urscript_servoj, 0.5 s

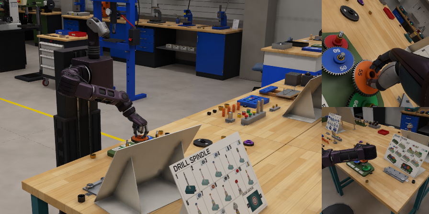R joints 100 46 -117 124 -132 53 -108, 468 -84 956, -1 0 -100, 92 40 -1, 21, tips 12 20 104, 20 54 106, 6 53 105, -9 36 47, -18 35 43. Torso joints 687. Base. Camera 1754 -1464 1671, -62 73 -29, 76 65 2
servoj([1.7487, 0.7961, -2.0344, 2.1611, -2.3022, 0.9236, -1.8829])
rq_move(190)
set_thumb([0.012, 0.020, 0.104])
set_index([0.020, 0.054, 0.106])
set_middle([0.006, 0.053, 0.105])
set_ring([-0.009, 0.036, 0.047])
set_little([-0.018, 0.035, 0.043])
set_torso([0.687])
set_base([0.000, 0.000, 0.0000])

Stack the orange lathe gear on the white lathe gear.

servoj([1.7168, 0.7948, -2.0375, 2.1548, -2.3424, 0.9187, -1.8686])
rq_move(238)
set_thumb([0.013, 0.042, 0.097])
set_index([0.018, 0.041, 0.101])
set_middle([0.005, 0.042, 0.100])
